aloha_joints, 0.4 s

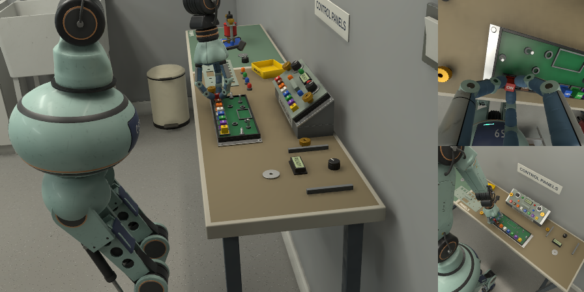R joints -8 15 142 -31 14 143, 304 16 38, 9 -9 -99, -28 -96 7, 15, tips 0 -16 145, 13 8 145, -13 8 145. Torso joints 289. Base. Camera 231 -1361 542, 4 90 -43, 99 -8 -7
[-0.131, 0.263, 2.481, -0.542, 0.236, 2.503, 0.11, 0.000, -0.016, 0.145, 0.013, 0.008, 0.145, -0.013, 0.008, 0.145, 0.289, 0.000, 0.000, 0.000]

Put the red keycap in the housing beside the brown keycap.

[-0.164, 0.270, 2.506, -0.796, 0.212, 2.792, 0.00, 0.000, -0.011, 0.143, 0.005, 0.004, 0.141, -0.007, 0.005, 0.142, 0.289, 0.000, 0.000, 0.000]
